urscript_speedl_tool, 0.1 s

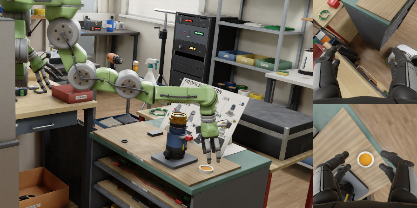R 278 662 1589, 20 98 3, 7 1 -100, 74, tips 18 -45 147, 18 45 147, -18 45 147, -18 -45 147. L -484 543 2107, 63 77 7, -16 22 -96, 126, tips 18 74 147, 18 -74 147, -18 -74 147, -18 74 147. Base. Camera 744, 2 28 96, 100 -8 0

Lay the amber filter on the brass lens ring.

speedl(in_tool([-0.002, 0.008, 0.011, 0.00, 0.00, 0.00]), a=5) # right
rq_move(103) # right
set_thumb([0.000, 0.000, 0.000]) # right
set_index([0.000, 0.000, 0.000]) # right
set_middle([0.000, 0.000, 0.000]) # right
set_ring([0.000, 0.000, 0.000]) # right
speedl(in_tool([0.000, 0.000, 0.000, 0.00, 0.00, 0.00]), a=5) # left
rq_move(0) # left
set_thumb([0.000, 0.000, 0.000]) # left
set_index([0.000, 0.000, 0.000]) # left
set_middle([0.000, 0.000, 0.000]) # left
set_ring([0.000, 0.000, 0.000]) # left
set_base([0.000, 0.000, 0.00])
